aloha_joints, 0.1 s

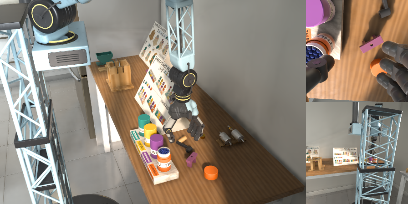R joints 33 57 4 120 -47 4 7, 509 -242 170, 2 1 -100, 99 15 2, 75, tips 0 -50 176, 30 48 178, 0 49 178, -30 48 178. Torso joints 875. Base. Camera 157 -1294 969, 18 85 -50, 97 -23 -3
[0.572, 0.989, 0.075, 2.102, -0.815, 0.062, 0.129, 0.49, 0.000, -0.050, 0.176, 0.030, 0.048, 0.178, 0.000, 0.049, 0.178, -0.030, 0.048, 0.178, 0.875, 0.000, 0.000, 0.000]

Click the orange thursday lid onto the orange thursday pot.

[0.656, 1.067, 0.157, 1.960, -0.822, 0.162, 0.080, 0.50, 0.000, -0.050, 0.176, 0.030, 0.048, 0.178, 0.000, 0.048, 0.178, -0.030, 0.047, 0.178, 0.875, 0.000, 0.000, 0.000]
